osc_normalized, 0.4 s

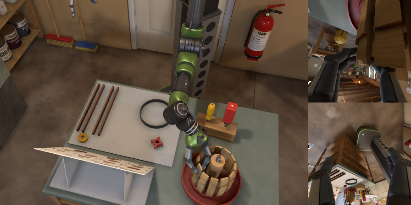R 389 -379 231, -19 25 -95, -96 -27 12, 126, tips 0 -75 146, 12 74 147, -12 74 147. L 399 722 173, 30 68 -67, -93 35 -6, 6, tips 0 12 144, 12 -12 146, -12 -11 146. Base. Camera 802 1046 1233, -32 -51 -80, -85 52 0

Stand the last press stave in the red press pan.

[0.000, 0.000, 0.000, 0.000, 0.000, 0.000, -1.00, 0.000, 0.000, 0.000, 0.000, 0.000, 0.000, 0.000, 0.000, 0.000, 0.005, -0.003, -0.012, 0.000, 0.000, 0.000, 0.83, 0.000, 0.077, 0.027, 0.000, -0.066, 0.018, 0.000, -0.073, 0.021, 0.000, 0.000, 0.000]
